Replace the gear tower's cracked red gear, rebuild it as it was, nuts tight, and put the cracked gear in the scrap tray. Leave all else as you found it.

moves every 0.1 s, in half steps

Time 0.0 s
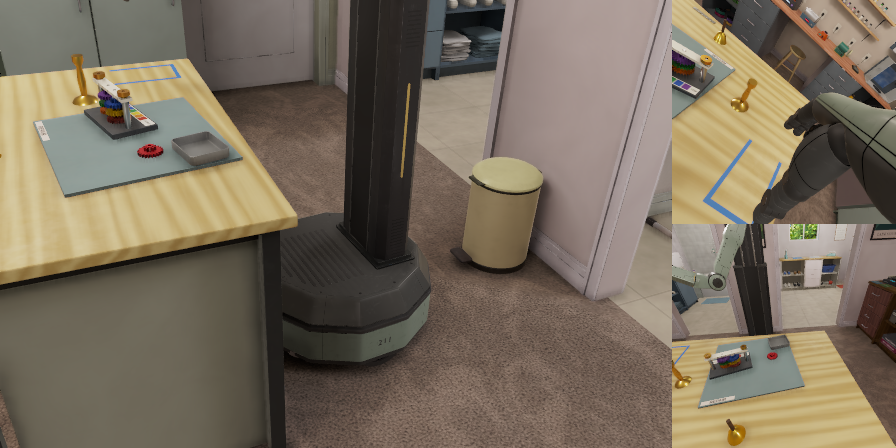C531 R367602743500600500410500456115t519487648i527625649m505626650r484626645e450580709

hold
Rm500498500
Ri497500500m500477498r500488501
Ri495500500m501448482r500451492
Ri493500499m502435455r502429465
Rm502452449r503438437
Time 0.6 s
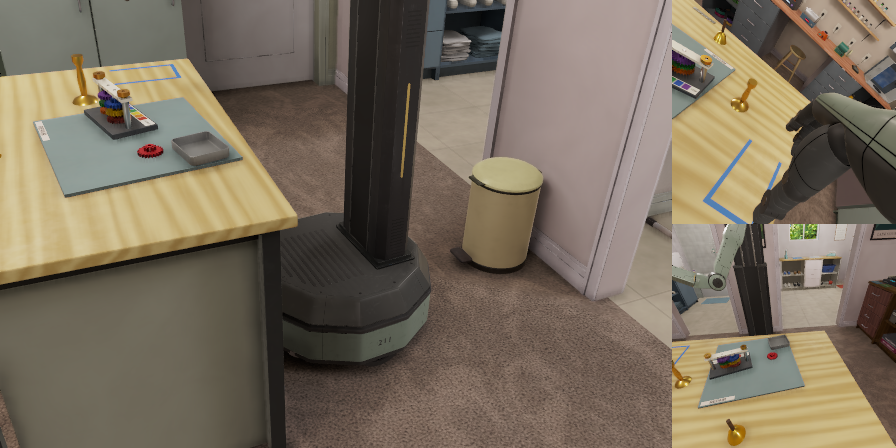C531 R367603743500600500410500456093t519487648i523624649m506574632r483578637e450580709

Rm502478463r503470443
Rm501495485
Rm501498492r500500491
Ri499500500m500500494r500500498
R498496492t500503501i500497500
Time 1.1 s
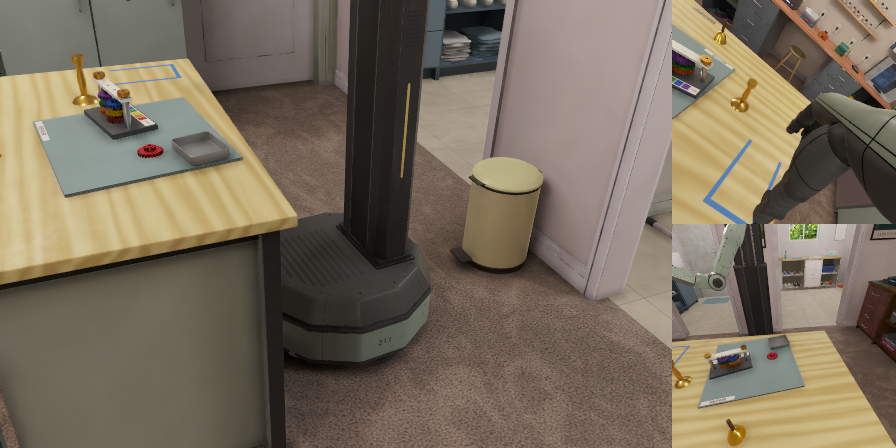C531 R367603743500600500410500456080t520487647i520620650m508552592r486548580e450580709

R495488481498498499500t500507501i500494500m500500498
R492488461t500510501i500491500
R487492439498496499500t500511501i500491500
R485498425495496497500t500511500i500490500
R485502423495496497500t500511500i500489500
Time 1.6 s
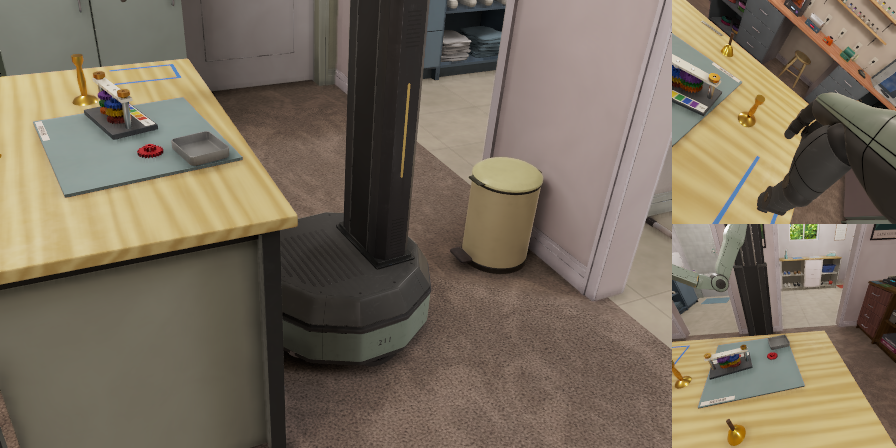C531 R364601728502600497412500453058t520502649i520606650m508553590r486548580e449581704

R485506425496496499500t500510500i500489500
R485508425496496499500t500510500i500489500
R485512425496494499500t500510500i500489500
R483512426498494499500t500509500i500489500
R483514426498496499500t500509500i500489500
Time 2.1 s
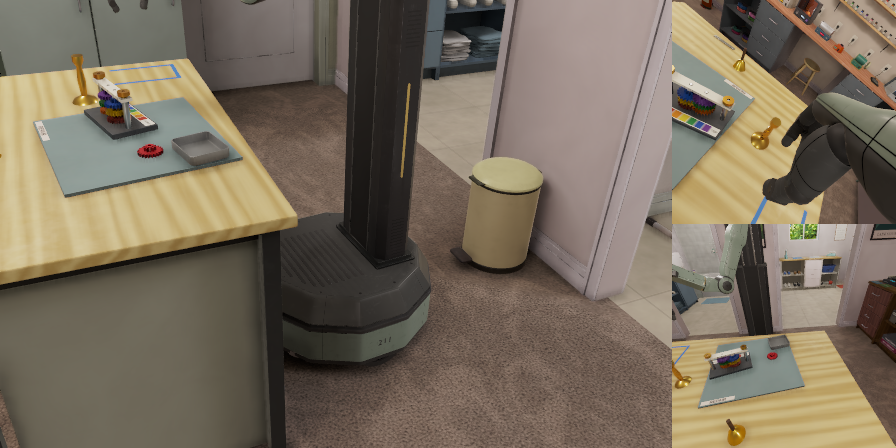C531 R359603707504600495414501449035t520517649i520589650m508552590r486548580e449584695

R485514425498496500500t500510500i500495500
R485516425498496500500t500510500i500495500
R486516427498496500500t500500499
R486520427500496500500t501513497i502482496m500500498r500500498
R486520427500496502500t500501500i500499500m499500500r500501500
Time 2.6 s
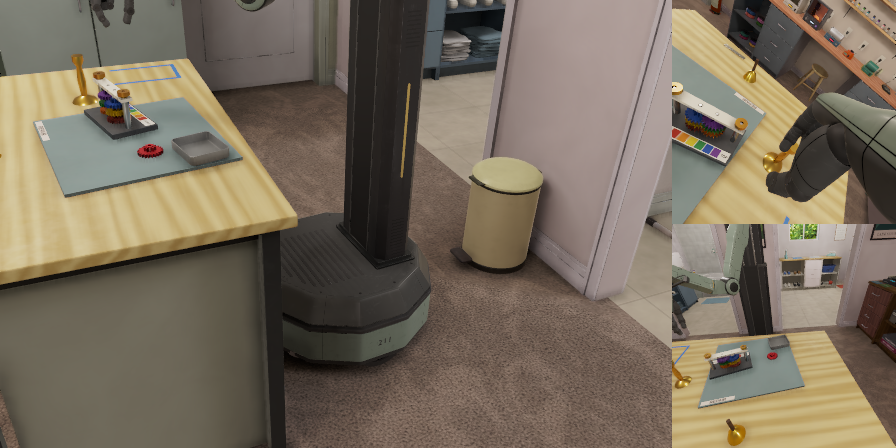C531 R355608686504600495416501446016t520529648i521575649m508552589r486548579e450586686

R486522427499496502500t500503500m500500501
R486524429498496500500t500506499i500498499m500500501r501500500
R486528429500496500500t499501500i499503500r500499500
R487532431500494500500
R488538435
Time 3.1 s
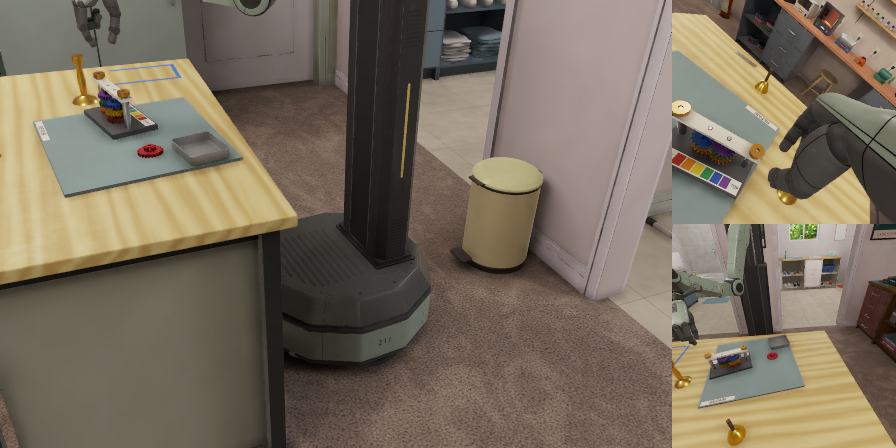C531 R351616667505600495419501442017t519531648i520581650m508552589r486548579e450587679

R487544441499496502500t500498501
R491544455499496502500
R496538476
R500524492
R500510498
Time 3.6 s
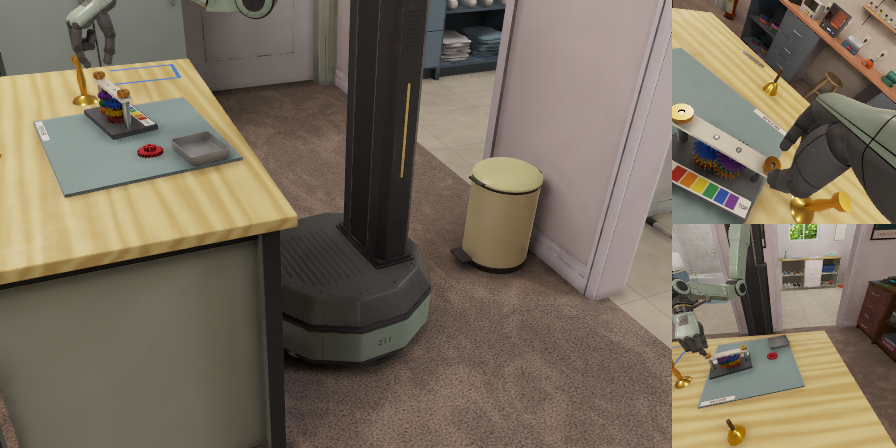C531 R350626658504600494420500440018t519530649i520582650m508552589r486548580e452588676

hold
R500498500500498500500
hold
R500500500
R505504497
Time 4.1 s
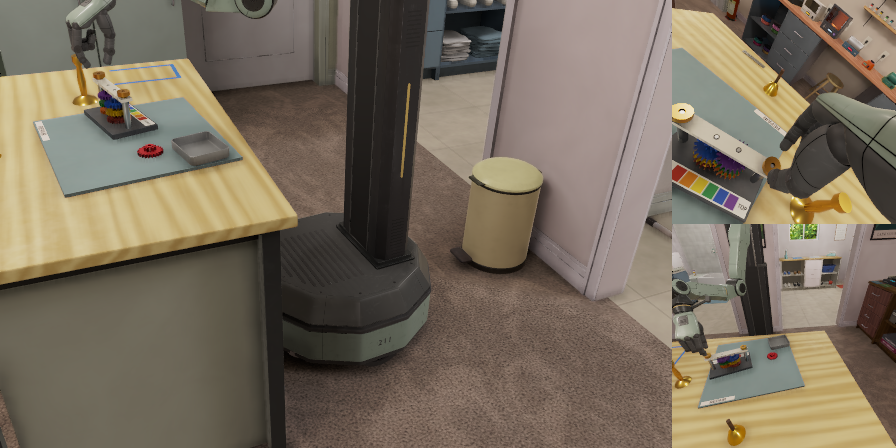C531 R349626658504600494420500440018t519530649i520582650m508552589r486548580e451588676

R512510489
R513516484
R512522483
R509526487
R505526495
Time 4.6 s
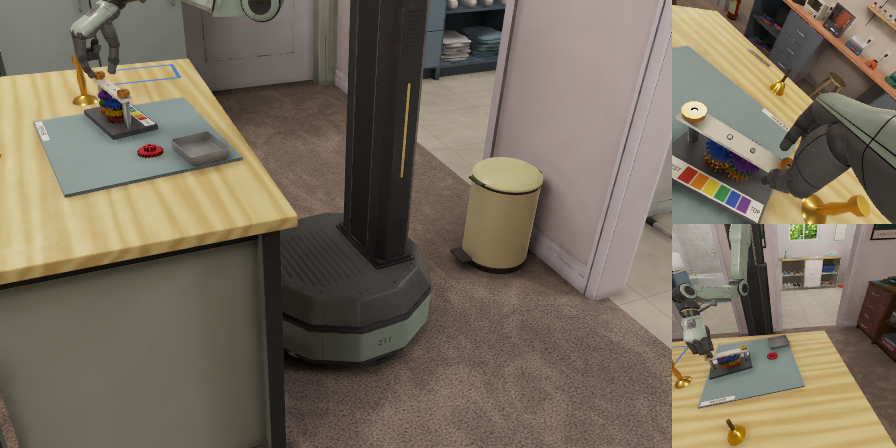C531 R352631655504600494420500440018t519530649i520582650m508552589r486548580e455590674

R489516490
R472506478
R472500486
R488500511
R491498529
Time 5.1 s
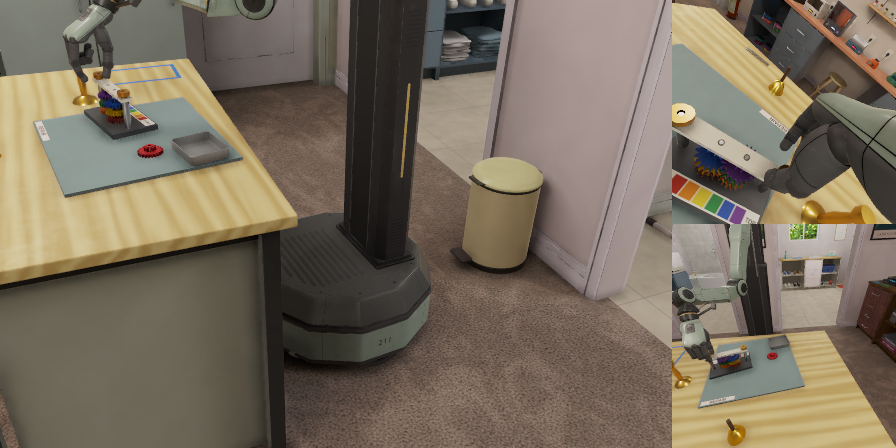C531 R348633654505600494420501440020t524528649i520582650m508552589r486548580e452588674

R482500535t496503499
R470500530t493504499
R463498518500498502500t491508498
R494498524t493512498
R544498543t497512498
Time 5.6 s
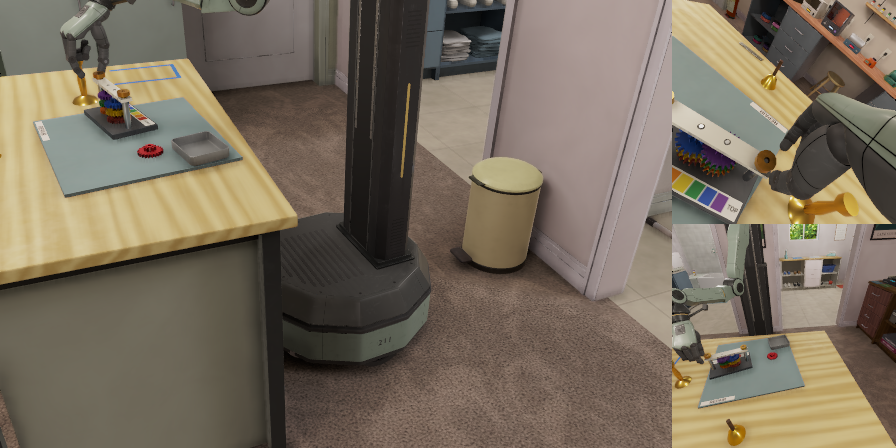C531 R345633662504600495421500439017t516531648i520582650m508552589r486548580e448586677

R556500533t501504499
R529498501t503498500
R514502476t503497501
R520502464t502497501i501493499
R531502469i501490499
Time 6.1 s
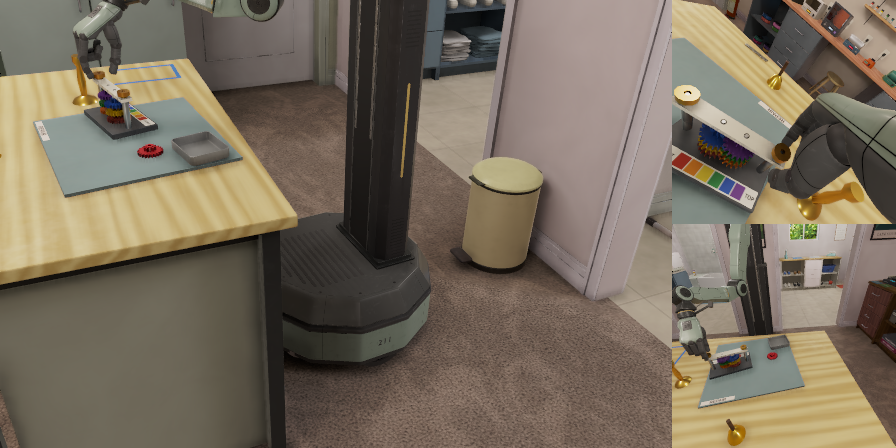C531 R352633660504600495420500440022t519530648i519590651m508552589r486548580e456590676

R537500482i502489499
R507500478i502487498
R456502457i501488498
R444500465i500497499
R471500499i499503501
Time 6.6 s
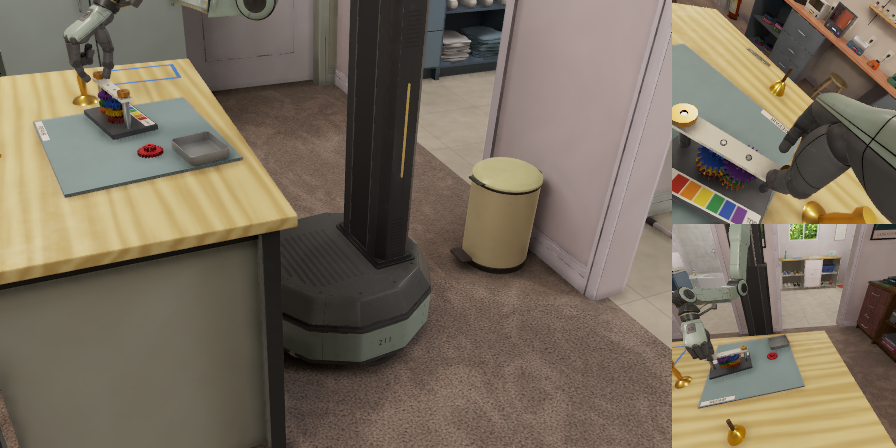C531 R348633652505600495421501439019t522527649i521578649m508552589r486548580e452588674

R488498526i499505501
R484498535
R473500532t493504499
R464500520t491508499
R492500525t493511498
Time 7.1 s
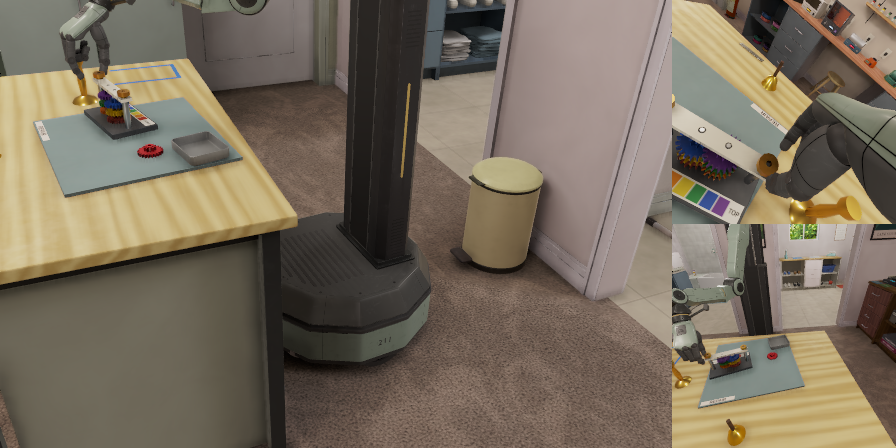C531 R343633660504600494421500439022t517526649i520582650m508552589r486548580e447586676

R544498543t497512498
R558498533t501503499
R531498500t503498501
R512502474
R517502463t502497501i501492499
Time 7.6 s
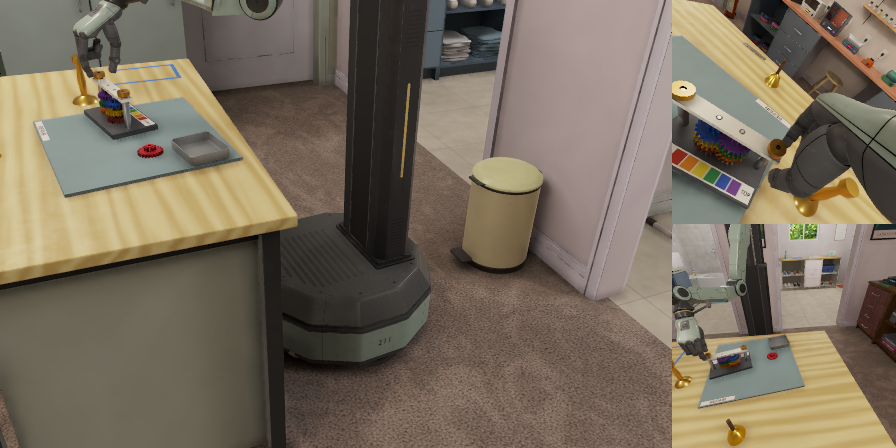C531 R351633662504600494420499440021t519531649i519589651m508552589r486548579e454589677

R531502469i502490499
R539500482i502489499
R507500478i501487498
R454502458
R442502465i500498499
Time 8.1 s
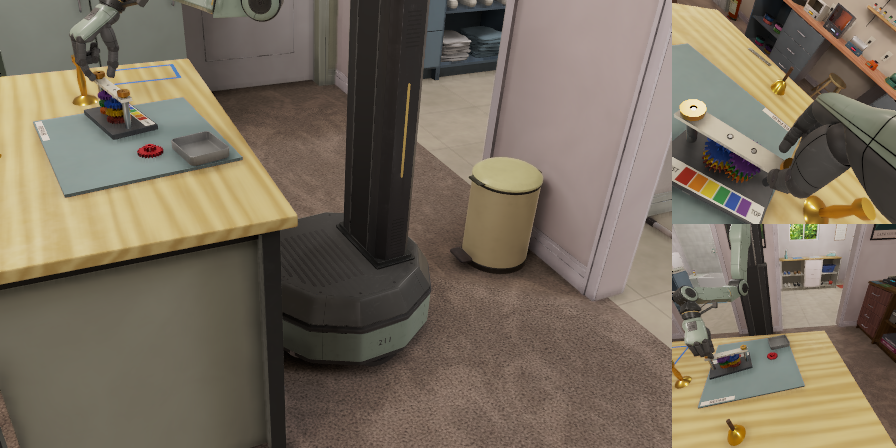C531 R350633653504600494421500439016t519530649i521577649m508552589r486548579e455589674

R470502497i499504501
R490498525
R484496535t495505499i499504501
R473498532t493505499
R463500518t492508498i500501500
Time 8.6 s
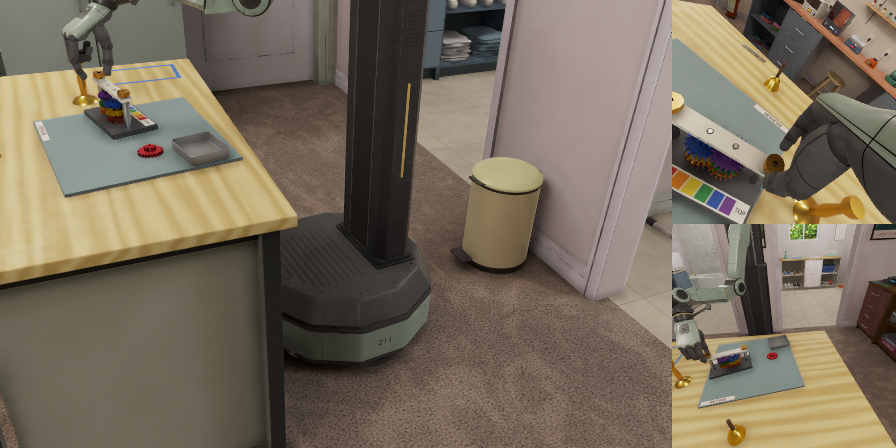C531 R346633658505600495421500439026t523522650i520582650m508552589r486548579e449587676

R468500506t493511498
Rt498512498
Rt501508499
hold
Rt504502500
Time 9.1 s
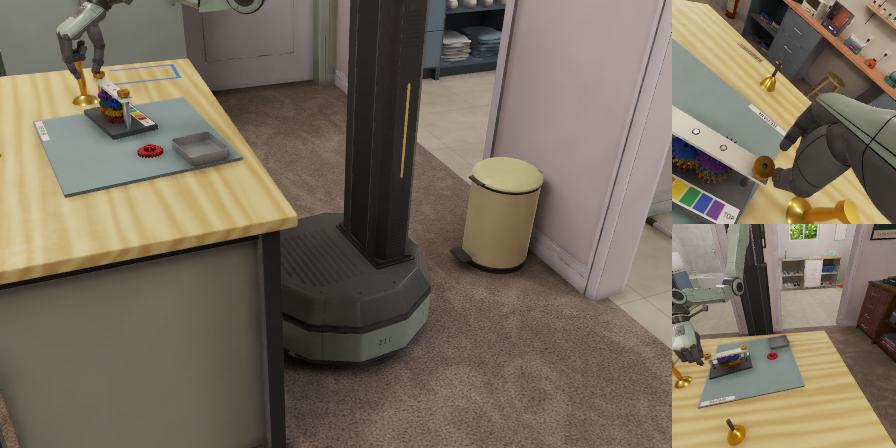C531 R342633659504600495421500439014t515534648i520582650m508552589r486548579e446585676

R523500517
R558500541t505499501
R560498532t505497501
R529498501t502496501
R512502474t500496500
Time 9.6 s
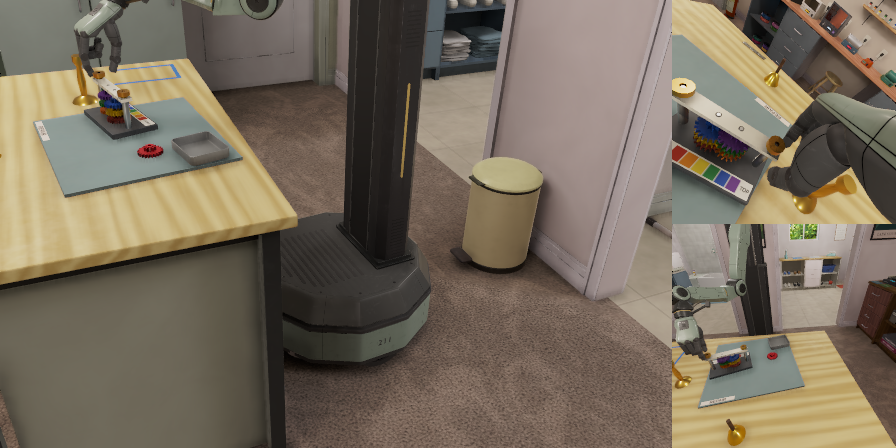C531 R351633664503600495420499440019t521533648i519590651m508552589r486548579e454589677

R520502464i501491498
R531500469i502489498
R537500482i502487498
R505500478i502486498
R452500458i501489498
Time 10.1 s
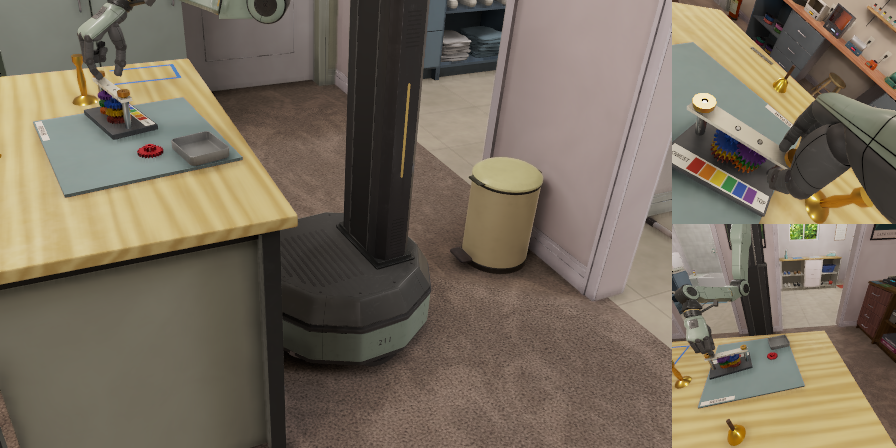C531 R354633656504600495421500439016t520530648i521578649m508552589r486548579e459591675

R442500465i500499500
R470502497i499505501
R490498525
R486496534t495503500i499504501
R473498532t493504500
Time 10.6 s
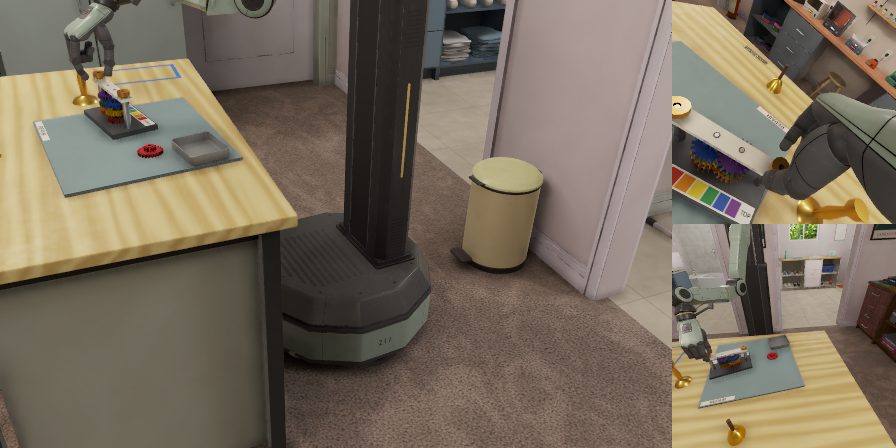C531 R347633657505600495421500439024t524524650i520582650m508552589r486548579e450588675

R464500520t492507499
R492500525t493510498
R542500543t497511498
R556498533t501504500
R531498500t503499501
